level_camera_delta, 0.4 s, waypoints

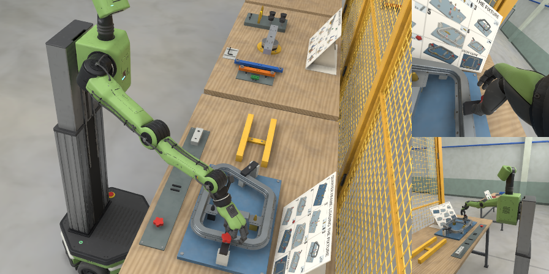R 210 1300 1042, 2 100 -1, 68 -2 -73, 48, tips 15 15 124, 24 79 125, 6 78 125, -10 40 66. Base. Camera 1403, 5 63 77, 100 -8 0

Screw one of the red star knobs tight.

R482500512501507502501t500500500i500500500m500500500r500500500 B500500500
